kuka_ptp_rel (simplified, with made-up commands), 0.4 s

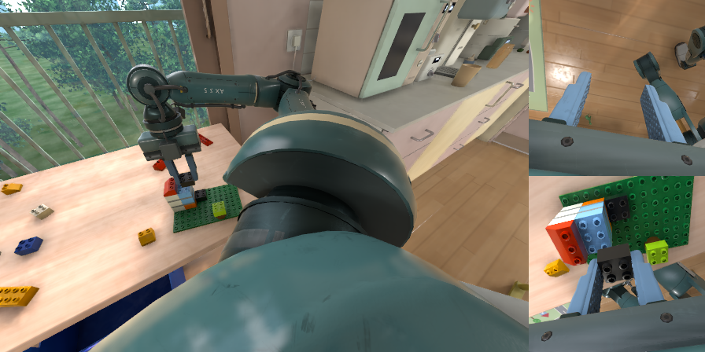R joints 76 76 -65 122 -79 101 -80, 342 -309 125, -9 10 -99, -80 -60 1, 30. L joints 123 47 -102 112 115 -93 22, 392 186 221, 0 0 -100, -66 -75 0, 54. Torso joints 249. Base. Head -71 45. Camera 56 -77 439, 23 -67 -71, -95 -32 0

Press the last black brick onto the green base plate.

R: PTP_REL {A1 -7.90, A2 15.27, A3 -3.81, A4 0.99, A5 1.30, A6 -9.97, A7 -14.98}
R: GRIP(0.0)
L: PTP_REL {A1 -0.03, A2 0.01, A3 -0.01, A4 -0.04, A5 -0.02, A6 0.01, A7 -0.05}
